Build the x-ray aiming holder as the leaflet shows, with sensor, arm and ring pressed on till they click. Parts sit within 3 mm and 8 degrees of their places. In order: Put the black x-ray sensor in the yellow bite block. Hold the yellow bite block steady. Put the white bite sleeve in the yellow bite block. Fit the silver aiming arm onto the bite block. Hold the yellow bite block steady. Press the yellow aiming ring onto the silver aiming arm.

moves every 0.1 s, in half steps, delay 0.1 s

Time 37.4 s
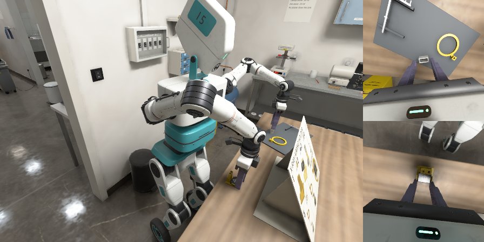C530 R566659384499600500557500582041e511548360 L647648491500600500465500406048e608568554

R498518498 L502500498
R498512498
R500506498
R500500500500500500511
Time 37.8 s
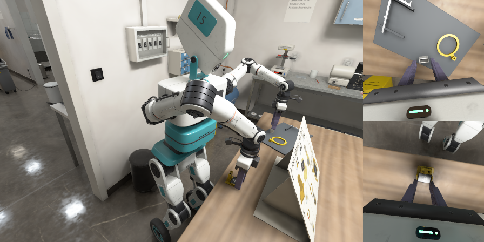C530 R566659384499600500557500582041e511548360 L647648491500600500465500406048e608568554

hold
R500500500
hold
hold
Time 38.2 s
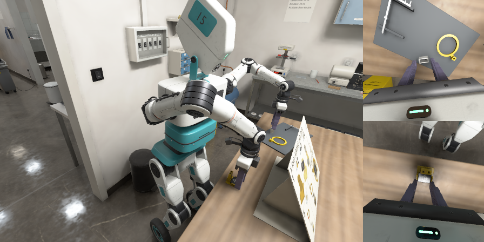C530 R566659384499600500557500582051e511548360 L647648491500600500465500406048e608568554

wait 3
R500494500
R500484498 L500502500
R496470496 L500512500
R492458494 L500522500
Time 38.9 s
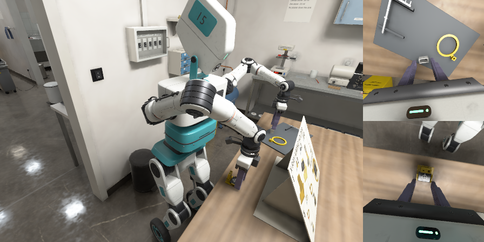C530 R566657384499600500557500582052e510547360 L647648491500600500465500406048e608568554

R480448482 L500526498
R462440466e438470491 L500524498
R443436447e414470485 L500516500
R427436435e394488471 L500506500500500498460
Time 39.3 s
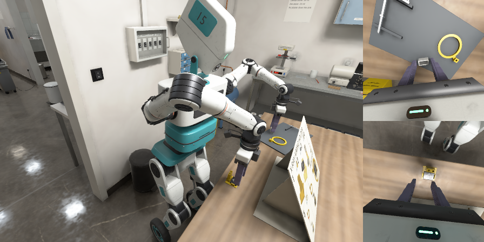C530 R562646380500600500557500582052e500542358 L648653491500600500465500406048e609569553

R419436429e380514459 L500502500500500498460
R417436425e380524467 L500500500500500500460
R417436423e384534475 L500500500500500500465
R417434423e394536485
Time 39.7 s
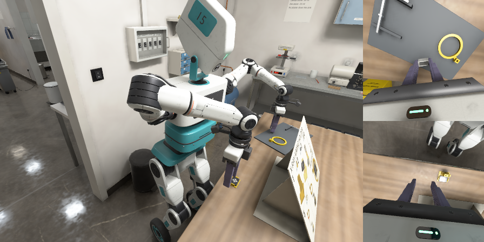C530 R545632365500600501557499582052e474543351 L647654491500600500465500406033e609569553

R421438425e408528497
R427444433e426528501
R443456447e448530497
R460470462
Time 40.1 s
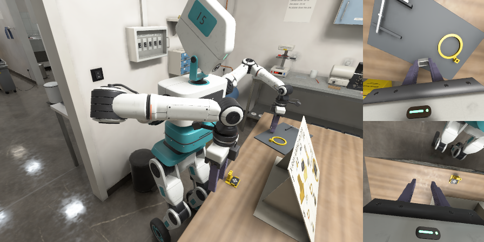C530 R528618349501600501557499582052e453550349 L647654491501600500465500406033e609569553

R480484478
R492494492
R498498498
hold
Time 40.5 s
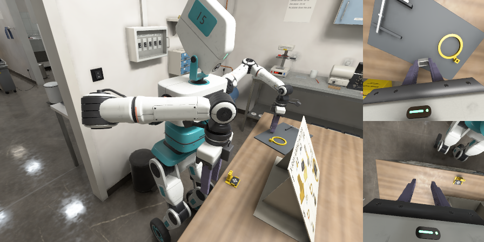C530 R522614344500600500557500582052e448553349 L647654491501600500465500406033e609569553

hold
L500494500
L500488500
L498478500
L494470494
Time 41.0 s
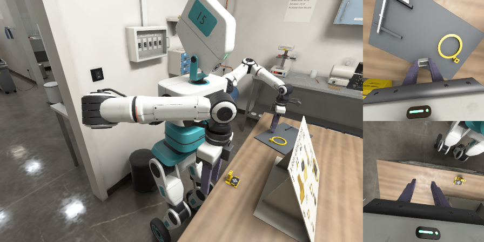C530 R522614344499600500557500582052e448553349 L647653491501600500465500406033e609568554

L484466482500502500500
L470470468
L453480450500504502500
L441490437500506502500
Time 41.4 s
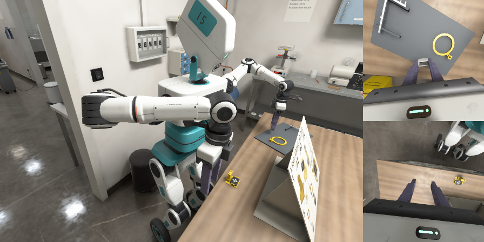C530 R522614344499600500557500582052e448553349 L644646487501600500464500407033e609569553

L433496427500506500500
L427498423500506502500
L427496423500504502500
L429496423500504500500e557622395
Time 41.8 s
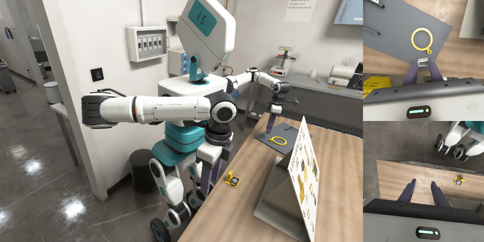C530 R522614344499600500557500582052e448553349 L629644471501600500460500408033e620586546

L429496423500506500500e547576386
L427496421500506500500e543536388
L427496421500506502500e535512384
L427496423500506502500e529492390
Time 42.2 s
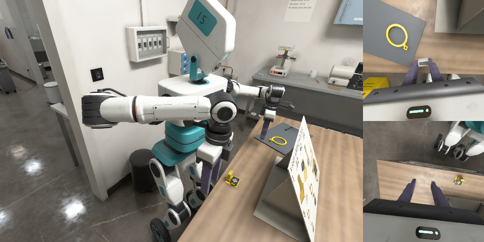C530 R522614344499600500557500582052e448553349 L614643454501600500457501410033e631604521

L427496423498506502500e519476390
L427496423498506502500e513466394
L427494423498506502500e505456394
L427494421498506502500e495446394
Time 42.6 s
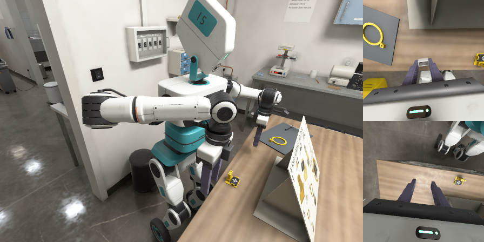C530 R522614344499600500557500582052e448553349 L598642437501600501452501412033e637600496

L427496421498506502500e487436400
L427496423498506502500e477446402
L427496423498504502500
L427496421498504502500
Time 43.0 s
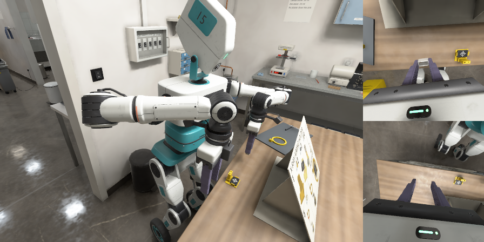C530 R522613344499600500557500582052e448553348 L583641420502600501448502414033e634588472

L427496421498506502500
L427496423498506502500
L433498427498506502500
L441502435498506502500
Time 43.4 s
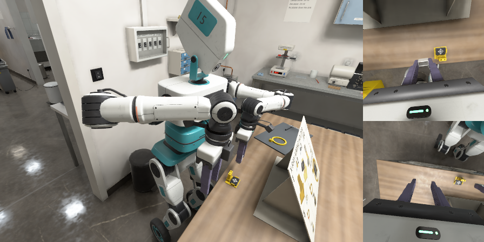C530 R522614344499600500557500582052e448553348 L567641403502600501445502416033e623586450

L454506452
L468508466496502502500
L484510482
L494508494
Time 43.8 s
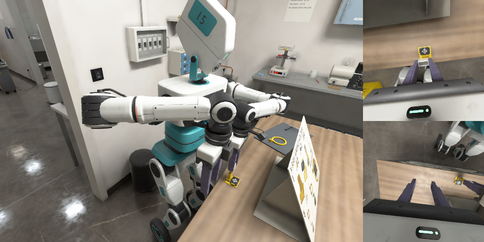C530 R522614343499600500557500582052e448553348 L557642392501600500443501418033e613585440

L500504498
L500502500
hold
hold
